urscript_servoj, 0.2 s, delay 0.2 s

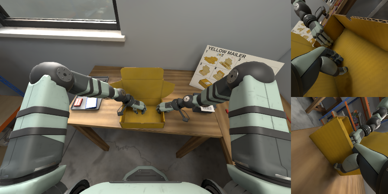R joints 115 12 -1 100 -45 -9 -94, 476 -101 22, 21 17 -96, 2 98 18, 7, tips 7 27 104, 18 46 104, 4 47 103, -11 49 102. L joints 114 9 20 93 -16 -19 -83, 478 36 15, 3 -1 -100, -4 100 -1, 21, tips 13 -22 105, 17 -56 106, 3 -56 105, -10 -57 102. Torso joints 747. Base. Head 0 52. Camera 122 -1 625, 62 0 -78, 0 -100 0
servoj([2.0156, 0.2132, -0.0158, 1.7492, -0.7808, -0.1521, -1.6347]) # right
rq_move(233) # right
set_thumb([0.007, 0.027, 0.104]) # right
set_index([0.018, 0.046, 0.104]) # right
set_middle([0.004, 0.047, 0.103]) # right
set_ring([-0.011, 0.049, 0.102]) # right
servoj([1.9831, 0.1657, 0.3499, 1.6303, -0.2868, -0.3252, -1.4538]) # left
rq_move(188) # left
set_thumb([0.013, -0.022, 0.105]) # left
set_index([0.017, -0.056, 0.106]) # left
set_middle([0.003, -0.056, 0.105]) # left
set_ring([-0.010, -0.057, 0.102]) # left
set_torso([0.747])
set_base([0.000, 0.000, 0.0000])
set_head([-0.0012, 0.8999])

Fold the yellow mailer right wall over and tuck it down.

servoj([1.9504, 0.2295, -0.0043, 1.6947, -0.7982, -0.1706, -1.6470]) # right
rq_move(255) # right
set_thumb([0.014, 0.043, 0.099]) # right
set_index([0.017, 0.043, 0.103]) # right
set_middle([0.003, 0.048, 0.103]) # right
servoj([1.9533, 0.1653, 0.3442, 1.6095, -0.2881, -0.3295, -1.4627]) # left
rq_move(177) # left
set_thumb([0.011, -0.019, 0.105]) # left
set_index([0.017, -0.055, 0.105]) # left
set_middle([0.003, -0.055, 0.105]) # left
set_torso([0.745])
